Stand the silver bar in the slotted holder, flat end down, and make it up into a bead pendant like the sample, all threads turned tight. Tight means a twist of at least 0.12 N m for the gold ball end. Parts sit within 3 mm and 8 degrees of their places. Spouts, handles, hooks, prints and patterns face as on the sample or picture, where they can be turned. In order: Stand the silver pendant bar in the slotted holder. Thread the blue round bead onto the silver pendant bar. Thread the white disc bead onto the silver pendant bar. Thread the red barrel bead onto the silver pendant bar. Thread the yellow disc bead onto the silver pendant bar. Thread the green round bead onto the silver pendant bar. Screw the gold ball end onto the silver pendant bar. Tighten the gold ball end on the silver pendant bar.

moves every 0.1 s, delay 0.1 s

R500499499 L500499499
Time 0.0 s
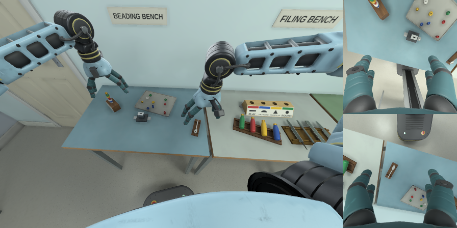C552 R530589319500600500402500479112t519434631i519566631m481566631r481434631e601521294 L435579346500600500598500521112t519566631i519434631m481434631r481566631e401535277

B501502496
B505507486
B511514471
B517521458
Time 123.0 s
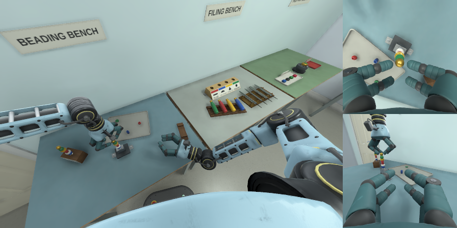C552 R490629309407500537537501593019t519483632i519517631m481517631r481483631e596577299 L431623309500600500444500417022t519519609i519481609m481481609r481519609e381542256

L491463493500495500500
L479465487500490500500
L468472481500484500500
L459481476500480500500
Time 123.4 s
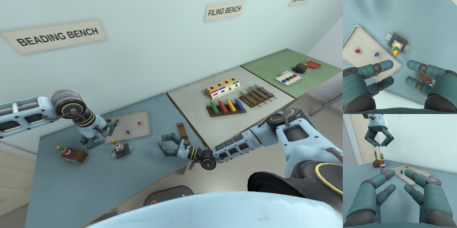C552 R490629309407500537537501593019t519483632i519517631m481517631r481483631e596577299 L427613306500600501450500414022t519519609i519481609m481481609r481519609e379540251

L455486474500478500500
L455489474499479501500
L458491476499480501500
L466493480499483501500
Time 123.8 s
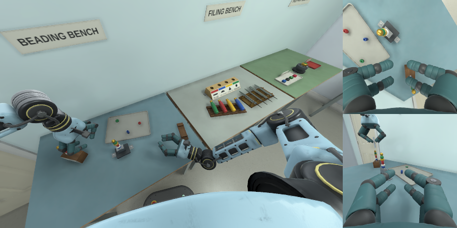C552 R490629309407500537537501593019t519483632i519517631m481517631r481483631e596577299 L413608299500600501470501404022t519519609i519481609m481481609r481519609e375543235

L474495485499487501500
L484497490500492501500
hold
hold
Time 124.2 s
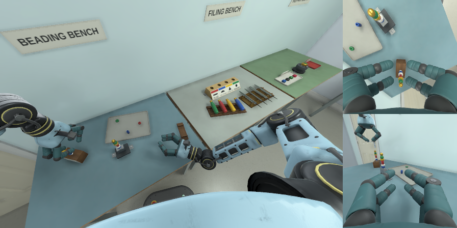C552 R490629309407500537537501593019t519483632i519517631m481517631r481483631e596577299 L405607295500600500484500401022t519519609i519481609m481481609r481519609e374547225

hold
hold
hold
hold
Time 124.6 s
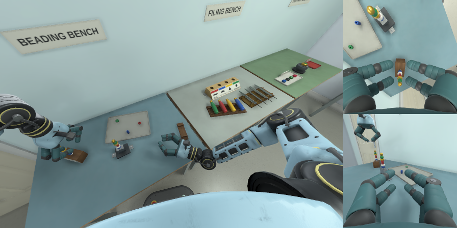C552 R490629309407500537537501593019t519483632i519517631m481517631r481483631e596577299 L404607294499600500484500401022t519519609i519481609m481481609r481519609e374547224

hold
hold
hold
hold
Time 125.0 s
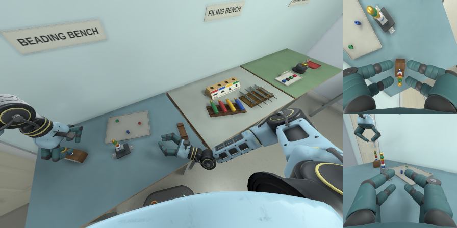C552 R490629309407500537537501593019t519483632i519517631m481517631r481483631e596577299 L404607294499600500484500401022t519519609i519481609m481481609r481519609e374547224

done
